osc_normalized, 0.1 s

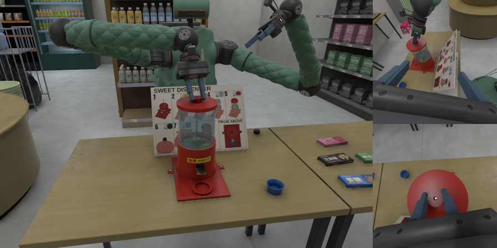R 794 -229 301, 54 1 -84, 2 -100 0, 31. L 632 78 457, 9 -81 -57, -93 14 -34, 110. Camera 1517 -506 556, -86 28 -42, 31 95 -1

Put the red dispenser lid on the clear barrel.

[0.002, -0.003, -0.014, 0.000, 0.000, 0.000, 0.61, 0.000, 0.000, 0.000, 0.000, 0.000, 0.000, -1.00]
